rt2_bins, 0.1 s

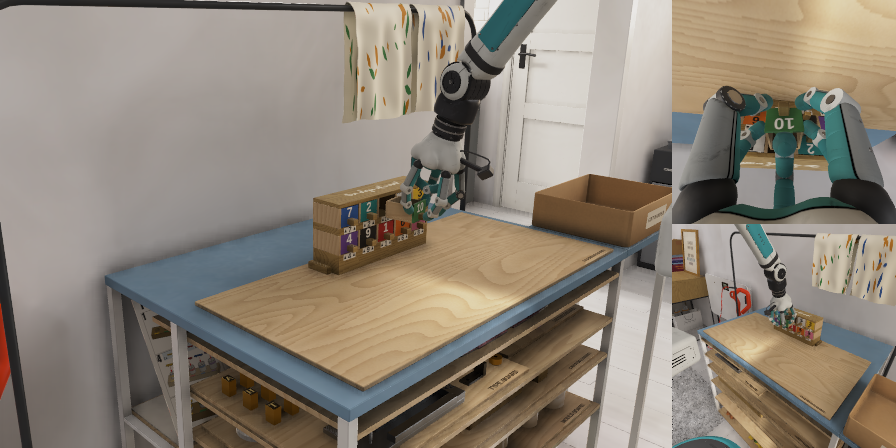R 620 -107 140, 30 -2 -95, 81 54 24, 42, tips 0 -35 146, 33 -10 147, 20 23 148, 13 -17 93, -28 -10 148. Base. Camera 83 1043 487, 51 -80 -30, -84 -54 1

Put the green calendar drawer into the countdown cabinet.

0 130 128 128 129 129 126 211 128 128 128 128 128 128 128 128 128 128 128 128 128 128 128 128 128 128
